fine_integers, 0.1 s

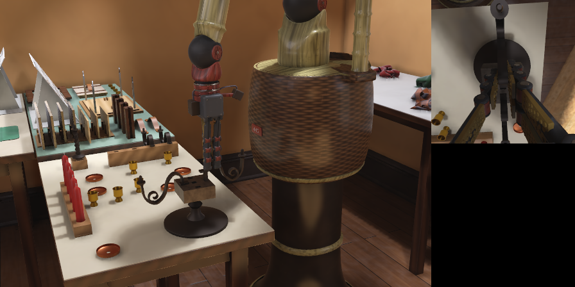R 458 202 927, 0 2 -100, 8 100 2, 13. Base. Camera 958 1289 1378, -41 -86 -32, -90 44 -3
45829,20186,92733,-1227,-31384,-357,1279,0,0,0

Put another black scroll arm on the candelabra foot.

45811,20202,92589,-1214,-31357,-362,0,24,4,1
